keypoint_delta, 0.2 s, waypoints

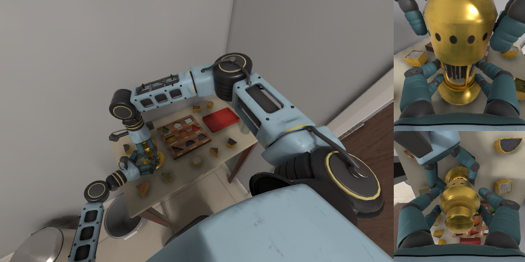R -205 463 296, 0 100 0, -49 0 87, 68, tips 18 -42 130, 19 42 131, -19 42 131, -19 -42 131. L -210 539 291, 57 27 77, 80 0 -59, 44, tips 18 30 130, 19 -30 131, -19 -38 131, -19 38 131. Base. Head -33 50. Camera 587, 0 77 63, 100 0 0

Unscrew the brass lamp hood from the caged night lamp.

R500499500422501501578501499t500500500i500500500m500500500 L500501499490498508512498492t500481495i499535485m499543485r499455482 B500500500
